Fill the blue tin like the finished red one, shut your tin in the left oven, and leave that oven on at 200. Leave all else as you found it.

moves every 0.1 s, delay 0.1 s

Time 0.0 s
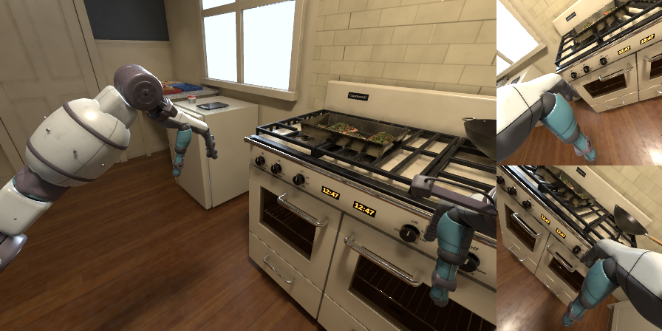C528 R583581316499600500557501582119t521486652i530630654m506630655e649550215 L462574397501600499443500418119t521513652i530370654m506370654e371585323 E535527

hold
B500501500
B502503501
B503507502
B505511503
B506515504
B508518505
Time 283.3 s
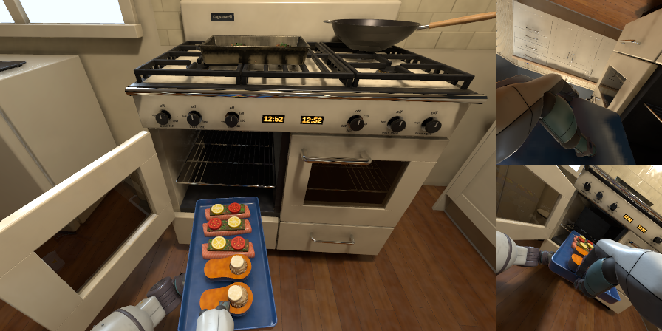C538 R485645290498594534494466594000t521553652i529570654m505572654e575653188 L485658354538438569410491542117t524508652i530372654m506370654e393645231 E522537

hold
hold
Rt502524490m500493497
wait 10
Lm497504501
hold
hold
hold
hold
Lm498503501
R500499505 L501497506
R501500516 L503498517500501499500
R501501528500501500500 L505500529m498503500
R502502535500502500500e493501526 L506502536500502500500
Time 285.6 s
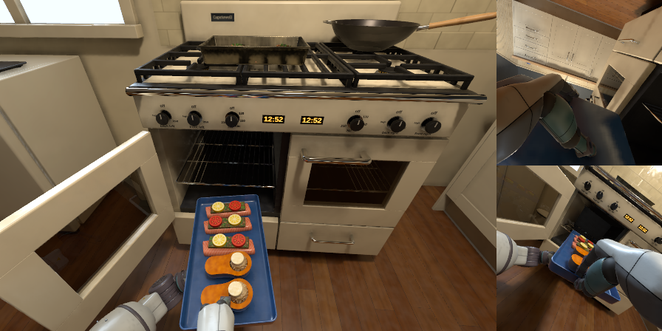C538 R485645294498594534494466594000t521553652i529570654m505572654e574653190 L486658358538438568410492543117t524508652i530372654m506370655e394646234 E522537

R501502537e494500528 L506501538
R501501537501501500500e494499528 L504499538499501500500
R500500536e493498527 L502499536499501500500
R499499534500501500500e494498526 L500499535
R499499533e494497525 L499498534
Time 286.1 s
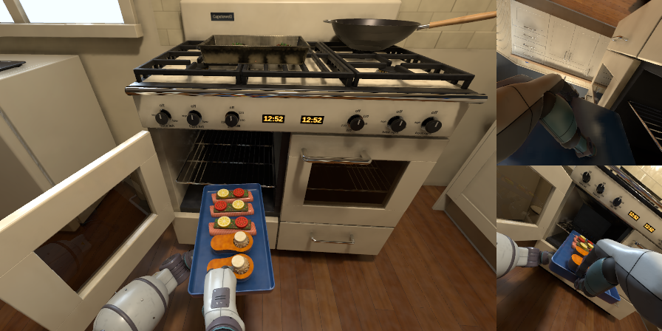C538 R485647312499594533496467594000t521553652i529570654m505571654e570653203 L487660376540438568411492545117t524508652i530372654m506370654e401646251 E522537

R499499532e495496524 L499497533
R499499532e496496523 L499497534
R499499533e495496523 L499497534
R499498531e495496522 L499497532
R499499527e496496519 L499496528
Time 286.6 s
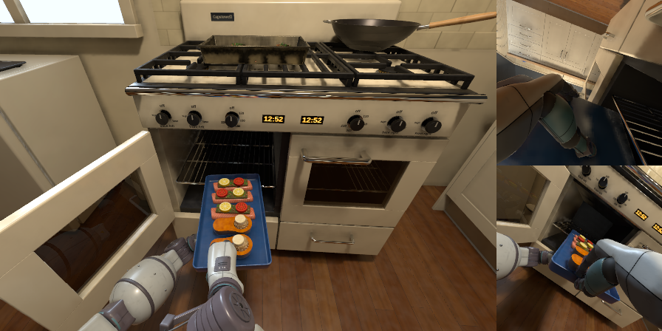C538 R484647329500595532497468595000t521553652i529570654m505572654e567651216 L487661392540438568411492545117t524508652i530372654m506370654e407644266 E522537

R499498520e498497514 L500498521
R499500510 L500502512m496502501
R500501502 L500507503
R500502499 L500507500
R500502499 L500507498
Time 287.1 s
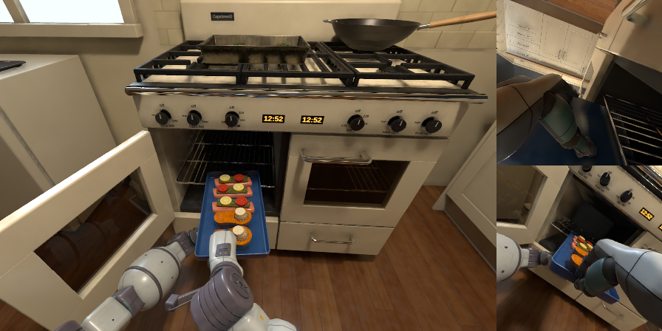C538 R484648336499595533497467595000t521553652i529570654m505572654e565650222 L486663399540438568411492545117t524508652i530372654m505370655e412641275 E522537

R500502499 L500507495
R500501499 L500509489m499502500
L500510481m501500500
R500497504 L500509474t502491502i500503500m503501499
R500496515 L499506471t502488501i500506500m502504499
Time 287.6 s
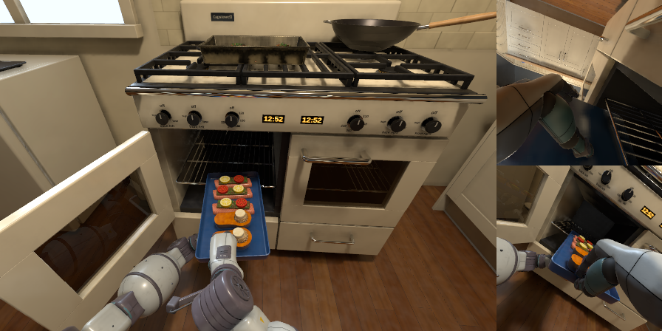C538 R484650336499595533497467594000t521553652i529570654m505572654e565650221 L486667395540438568411492545115t519507652i530372654m504372655e413643273 E522537

R501496527e498494520 L499505469t502487501i500508500m502508500
R501497534501499500500e498492525 L499505469t501489500i500507499m501510500
R501497536e498491526 L500504468t501490500i500508499m500511500
R501496535e496491525 L500503468t500489500i500509500m500510500
R501495535e495490525 L499502467t500489500i500510500m500510500
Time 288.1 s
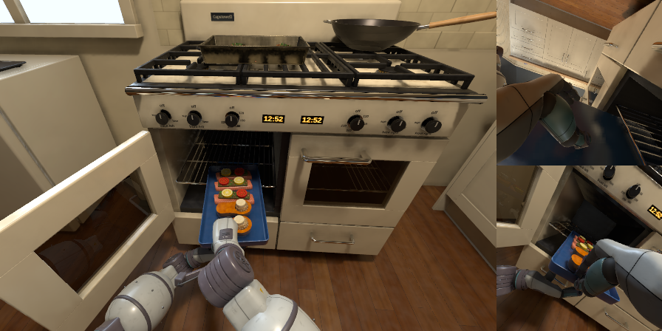C538 R484650350499594533496467594000t521553652i529569654m505571654e564647230 L486669379540439568411492545082t521488653i530387655m506385654e407646259 E522537

R500495535e495490524 L499503468t500490500i500510500m500511500
R501497535e495490524 L499503469t500492500i500510500m500511500
R501497535501499501500t503525488e495489523 L500502471t500493500i500510500m500511500
R501497535e495489523 L500501478t500493500i500511500m500511500
R501496535e494488523 L500500489t500499500i500511500m500511500
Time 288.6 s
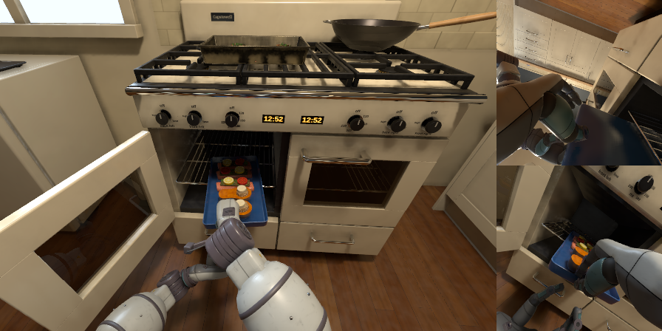C538 R484650368499595533496467594000t521553652i529569654m505571654e561642242 L486671364540439568411492545051t521474653i530403655m506402655e402647246 E522537

R501497535e493488524 L500501497t500499500i500505500m500506500
R501497535e494487523 Lt500498500i500505500m500505500
R501497535501499500500e499483527 Lt500497500i500504500m500504500
R501496535e510475533 Lt501494499i500506499m500503499
R502496535e518467538 Lt500499500i500501500m500501500
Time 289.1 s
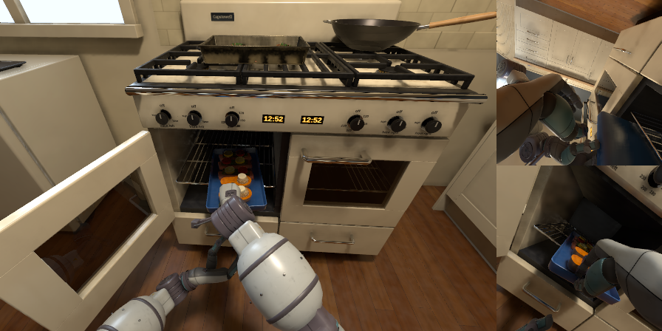C538 R484650385499595533495467594000t521552652i529569654m505571654e558635254 L486671362540438568411492545037t521471653i530414655m506413655e401648243 E522537

R501496535e514467536 Lm500501500
R501497534e510467534 Li500499500
R500497534e509465534
R501495535501499501500e510460535
R501496535e506458535
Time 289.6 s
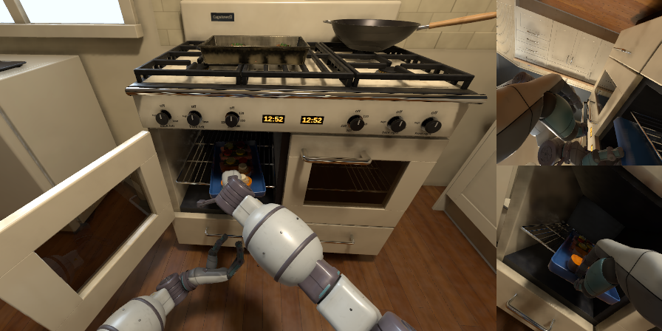C538 R484650403499594533495467594000t521552652i529569654m505571654e564619272 L486671362540438568411492545035t521470653i530414654m506414654e401648243 E522537

R502496535e502457533
R502496535500499500500e497458531
R502496533e494460528
R501496528e492466523
R501497522e492473517
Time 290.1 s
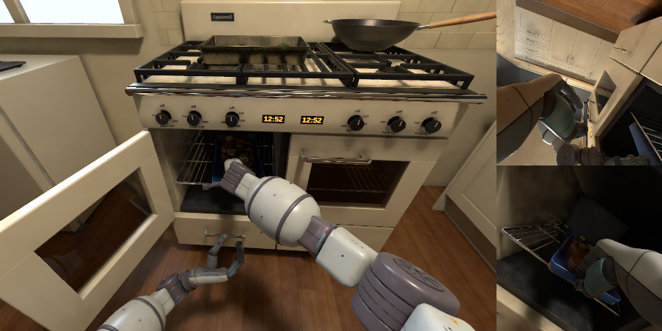C538 R484650420498595532494468594000t521552652i529569654m505571654e563598288 L486671362540438568411492545035t521470653i530414654m506414654e401647243 E522537

R501497517e491480512
R501499514e491485509
R500500513e490488507
R500500510e491491506
R501499505501500500500e496495503
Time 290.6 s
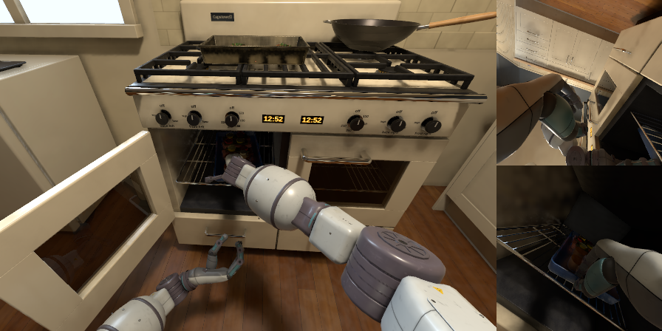C538 R484651428498595532494468594000t521552652i529569654m505571654e558588295 L486671362540438568411492545035t521470653i530414654m506414654e401647243 E522537

R500497501e500498501
Re501500500
hold
R500499499t502521491i500483493m501495497
R500499498t501508497i500493498m500498499
R500499496t500499500i499500500m499500500
